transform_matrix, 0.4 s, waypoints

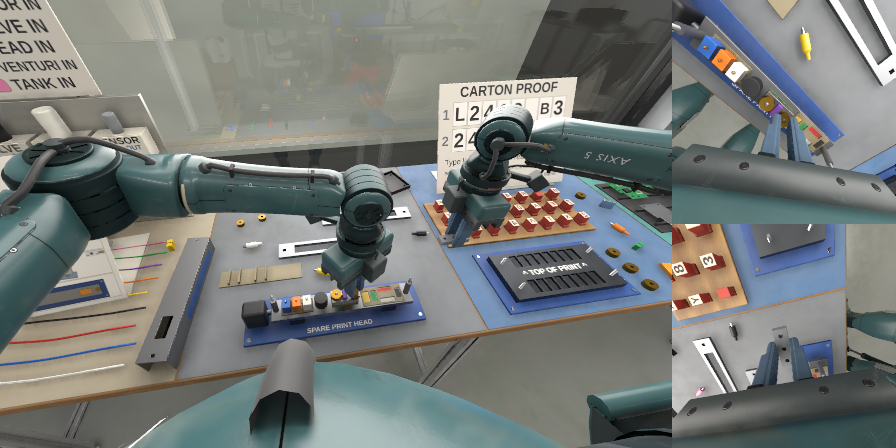R 419 -288 926, 0 0 -100, -100 -1 0, 17. L 360 -80 886, 0 1 -100, 54 -84 -1, 11. Base. Head -8 45. Camera 110 -11 1302, 70 -10 -71, -14 -99 0
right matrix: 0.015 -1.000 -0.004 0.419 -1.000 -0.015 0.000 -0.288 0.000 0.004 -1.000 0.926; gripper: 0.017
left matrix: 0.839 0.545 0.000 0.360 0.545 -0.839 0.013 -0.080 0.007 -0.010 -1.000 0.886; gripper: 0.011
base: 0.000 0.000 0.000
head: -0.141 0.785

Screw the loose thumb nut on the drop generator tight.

right gripper: 0.000
left matrix: 0.314 0.950 -0.002 0.359 0.949 -0.314 0.013 -0.080 0.011 -0.006 -1.000 0.886
